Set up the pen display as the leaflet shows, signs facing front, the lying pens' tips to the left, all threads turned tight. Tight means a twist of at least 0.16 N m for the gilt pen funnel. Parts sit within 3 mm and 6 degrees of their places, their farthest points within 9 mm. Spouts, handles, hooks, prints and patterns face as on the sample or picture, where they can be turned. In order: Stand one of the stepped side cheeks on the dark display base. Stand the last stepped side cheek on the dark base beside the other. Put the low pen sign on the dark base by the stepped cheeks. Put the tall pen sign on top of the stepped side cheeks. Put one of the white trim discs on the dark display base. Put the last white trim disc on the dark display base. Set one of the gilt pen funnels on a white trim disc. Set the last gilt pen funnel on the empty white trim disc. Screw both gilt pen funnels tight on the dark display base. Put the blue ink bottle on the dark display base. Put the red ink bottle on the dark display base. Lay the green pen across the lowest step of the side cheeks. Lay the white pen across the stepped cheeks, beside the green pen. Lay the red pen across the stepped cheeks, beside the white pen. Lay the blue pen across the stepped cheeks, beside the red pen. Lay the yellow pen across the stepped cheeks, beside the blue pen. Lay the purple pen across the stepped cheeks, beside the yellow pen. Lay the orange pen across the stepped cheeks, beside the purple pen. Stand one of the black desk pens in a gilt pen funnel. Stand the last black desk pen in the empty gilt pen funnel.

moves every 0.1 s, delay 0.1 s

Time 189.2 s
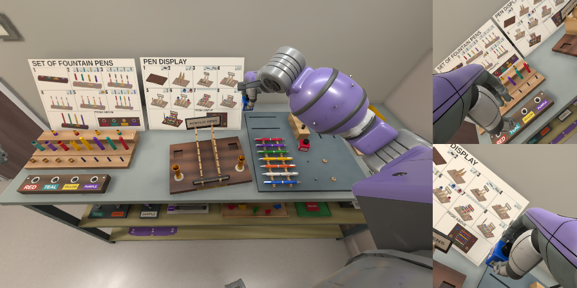C550 R520588368498598517488482598030t515524624i523569625m506569625r490543556e582572299 L374580301500600500484500401028t515475624i524432625m506432625r490460566e377530204 E479550

R435509485500499500500e449515516
R436511486500498500500
R435513485
R437516485500498500500
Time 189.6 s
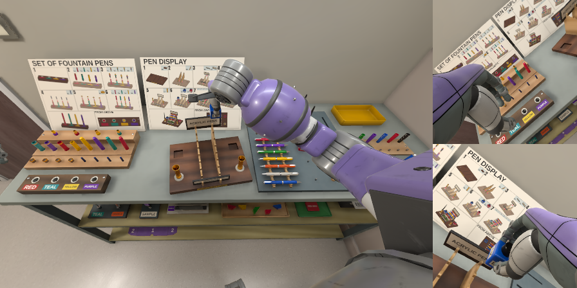C550 R489593361498598517486483597030t515524624i523569625m506569625r490543556e560578304 L374580301500600500484500401028t515475624i524432625m506432625r490460566e377530204 E479550

R438521485
R443527487500499501500e455508496
R455539489500499501500e467509491
R470549493e481512487
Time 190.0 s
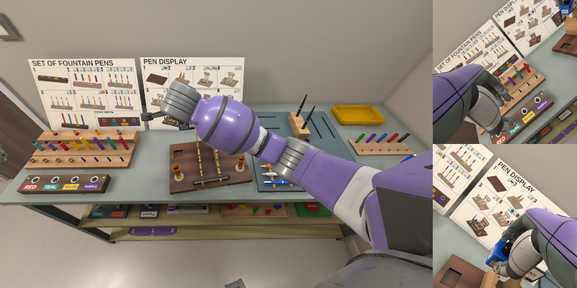C550 R467602356497599517484483597030t515524624i523569625m506569625r490543556e540582302 L375580301500600500484500401028t515475624i524432625m506432625r490460566e377530204 E479550

R486556497
R496558499
R501544500
R502528500
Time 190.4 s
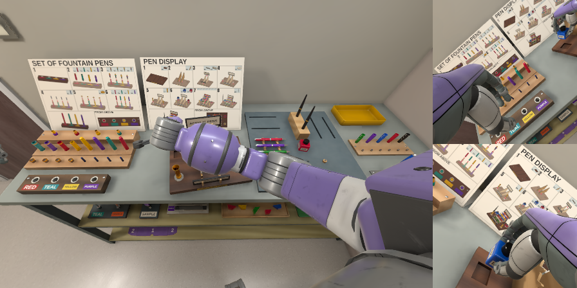C550 R461627355497598517484483597030t515524624i523569625m506569625r490543556e538588296 L374580301500600500484500401028t515475624i524432625m506432625r490460566e377530204 E479550

R501515500
hold
hold
hold
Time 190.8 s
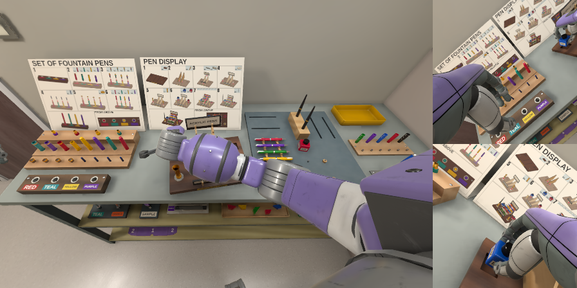C550 R462630355497598517484483597030t515524624i523569625m506569625r490543556e538589295 L374580301500600500484500401028t515475624i524432625m506432625r490460566e377530204 E479550

hold
hold
R501500501
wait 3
R499501498504500496500
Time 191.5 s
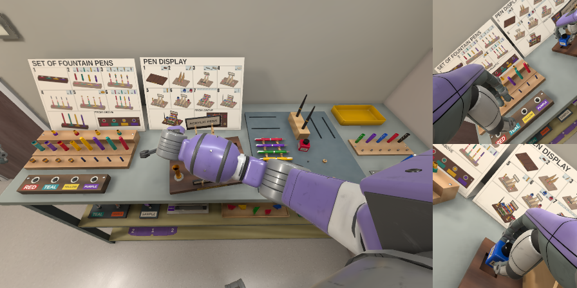C550 R462630355497598517484483597030t515524624i523569625m506569625r490543556e538589295 L374580301500600500484500401028t515475624i524432625m506432625r490460566e377530204 E479550

R498502497507499493500
R497505495509499491500
R498506497509500492500
R498508497505500495500
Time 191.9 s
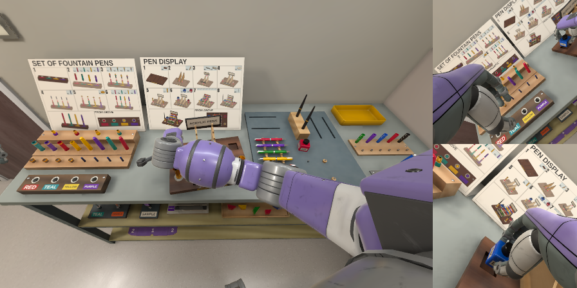C550 R461632354508596528481473595030t515524624i523569625m506569625r490543556e535589294 L374580301500600500484500401028t515475624i524432625m506432625r490460566e377530204 E479550

R499508499
R499505499
R499502498499500501500
R499500498497499502500
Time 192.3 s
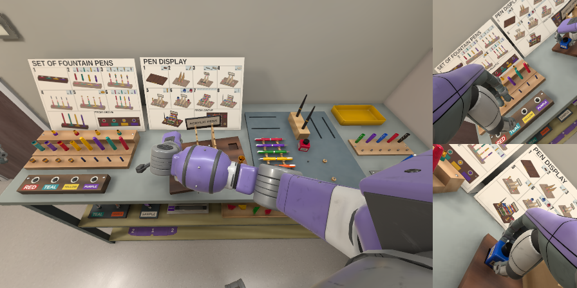C550 R461634354509595529481473594030t515524624i523569625m506569625r490543556e534590293 L374580301500600500484500401028t515475624i524432625m506432625r490460566e377530204 E479550

R500501499495499503500e504498504
R501502500494500504500
R501503501492500505500
R502503502491499505500
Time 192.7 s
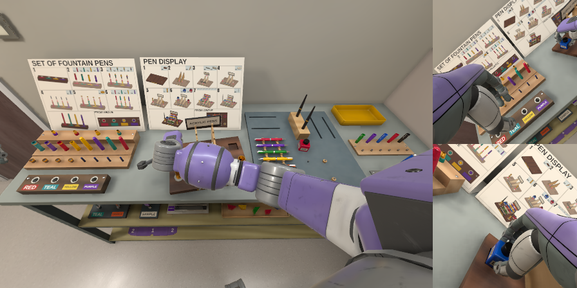C550 R461635354503598522482479596030t515525624i523570625m506569625r490543556e536589294 L374580301500600500484500401028t515475624i524432625m506432625r490460566e377530204 E479550

R502503502492499505500
R502504501
R502505500498500502500
R501504500
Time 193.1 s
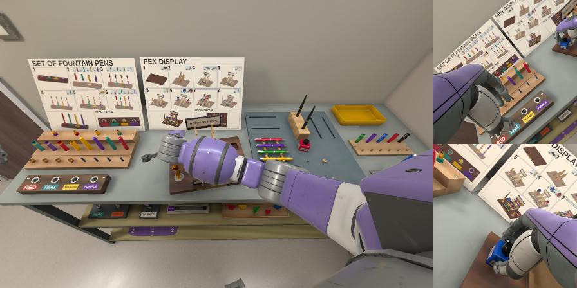C550 R462636355498599515482485597030t515524624i523570625m506569625r490543556e537589295 L374580301500600500484500401028t515475624i524432625m506432625r490460566e377530204 E479550

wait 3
Rt501513497i500494499m500493498
Rt500499500i500499500m500499500
Ri500501500m500501500
Rt500499500i500501500m500501500
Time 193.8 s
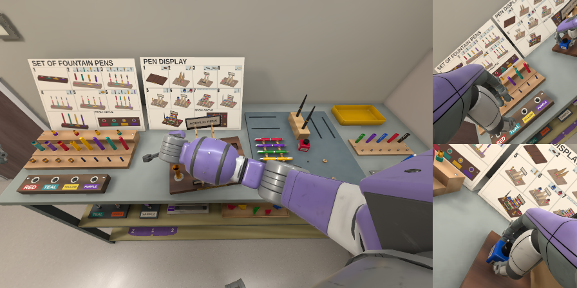C550 R462637355498599515482485597034t515522624i524571625m506571625r490543556e537589295 L374580301500600500484500401028t515475624i524432625m506432625r490460566e377530204 E479550

Rt500499500i500502500m500502500
Rt500498500i500502500m500502500
Rt500496500i500504500m500504500r500499504
R500500500m500503500r500499505
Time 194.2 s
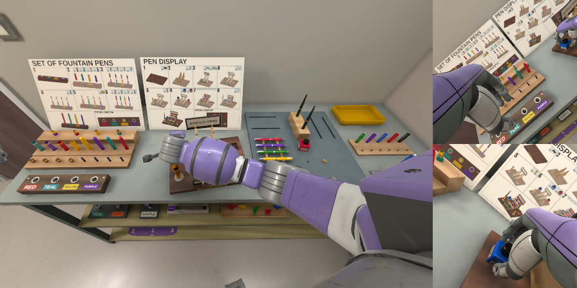C550 R462637355498599515482485597037t515521624i524573625m506573626r490543556e537589295 L374580301500600500484500401028t515475624i524432625m506432625r490460566e377530204 E479550

Ri500501500r500499505
Rr500499505
R500496500r500499504
R500488500r500499503
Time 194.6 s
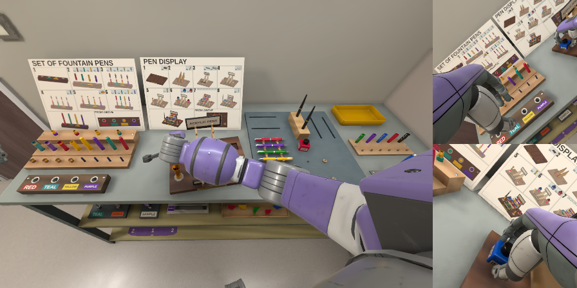C550 R462637355498599515482485597042t515518624i524575625m506575626r490541563e537589295 L374580301500600500484500401028t515475624i524432625m506432625r490460566e377530204 E479550

R500477500t500496500i500504500m500504500r500499502
R500467500
R501456500r500500501e502489513
R502446500e501485517
